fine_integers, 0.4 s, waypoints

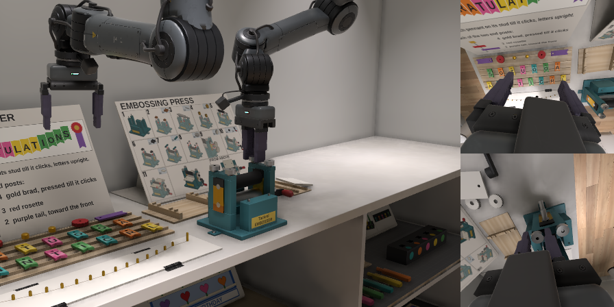R 218 -130 154, 0 0 -100, -99 11 0, 31. L 400 246 253, 10 0 -99, -29 -96 -3, 94. Base. Camera -635 790 413, 70 -69 -20, -70 -71 1
21765,-13029,15422,-20941,23381,-48,3099,39988,24590,25266,-30876,4573,-1597,9400,0,0,0

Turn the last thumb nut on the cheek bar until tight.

21784,-13030,15411,-20907,23410,-52,1799,39986,24589,25265,-30876,4574,-1596,9400,-3,15,-1
